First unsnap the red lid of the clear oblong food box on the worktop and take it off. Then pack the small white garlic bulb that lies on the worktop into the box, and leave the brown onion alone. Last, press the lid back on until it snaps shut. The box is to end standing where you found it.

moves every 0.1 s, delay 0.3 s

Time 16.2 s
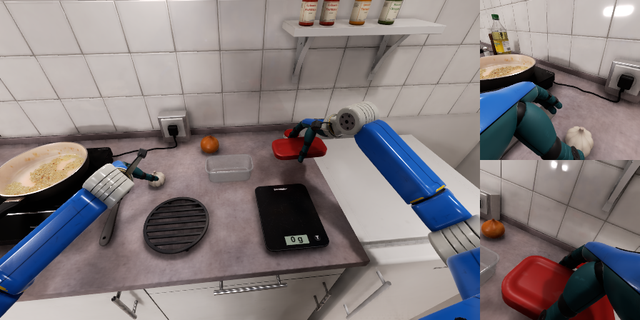C541 R544610387461592503492494599096t516487623i520598626m503597626e600593290 L423621365530574560589500455077t515499624i521406626m504407626e386605257

L504512508t500504500i500500499m500500501
Ri500489502m502483500 L504511506
L503508505i500499500m500499500
L502505503
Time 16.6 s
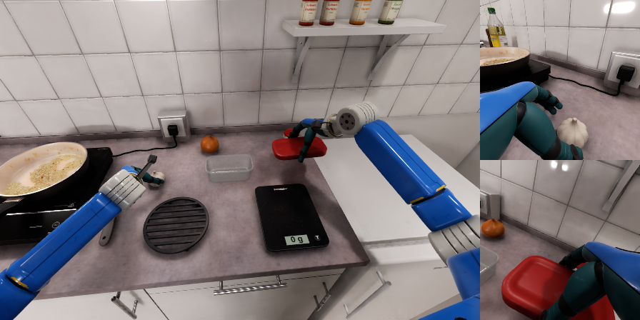C541 R544610387461592503492494599096t515486622i520598626m503597626e600593290 L425628369530574560590500455070t515494624i521408626m504409625e389608259

hold
hold
hold
Lt500495500i500504500m500505500
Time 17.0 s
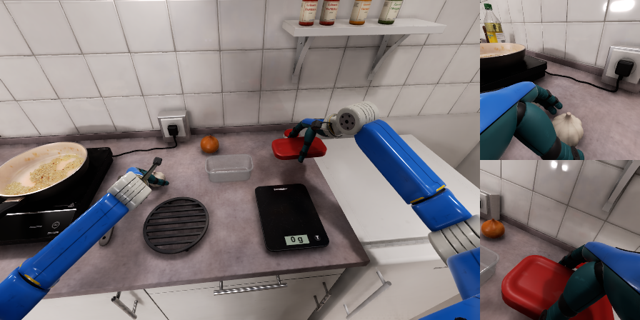C541 R544610387461592503492494599096t515487623i521599626m504597626e600593290 L426632372530574560590500455076t515499624i521408626m504408625e392610260

hold
Li500504500m500505500
Lt500496500i500504500m500505500
Lt500496500i500504500m500505500
Lt500496500i500504500m500505500
Lt500496500i500504500m500505500
